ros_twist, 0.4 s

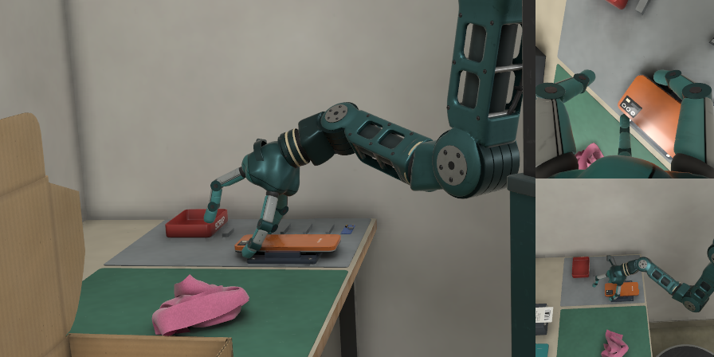R 496 209 36, 30 41 -86, -51 -70 -50, 96, tips 0 -56 153, 48 28 153, -49 28 153. Base. Camera -823 703 395, 91 -38 -19, -39 -92 -6

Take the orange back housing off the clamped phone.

twist: {linear: {x: -0.001, y: 0.000, z: 0.000}, angular: {x: 0.00, y: 0.00, z: 0.00}}
gripper: {position: 0.071}
thumb: {thumb_x: 0.000, thumb_y: 0.037, thumb_z: 0.000}
index: {index_x: -0.017, index_y: -0.010, index_z: 0.000}
middle: {middle_x: 0.016, middle_y: -0.010, middle_z: 0.000}
cmd_vel: {linear: {x: 0.000, y: 0.000}, angular: {z: 0.000}}
